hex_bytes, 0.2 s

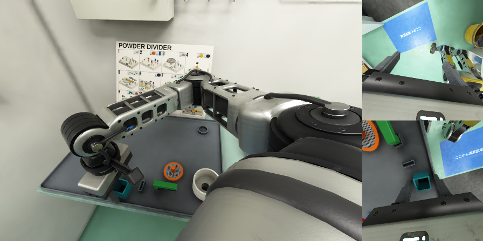R -162 389 165, 0 100 -1, -24 -1 -97, 54. L -428 223 -287, 0 100 0, 68 0 73, 110. Base. Head -47 42. Camera 421, 0 67 74, 100 0 0

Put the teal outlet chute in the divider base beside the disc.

803800805800800800CCC800800800800800800000800800800800800
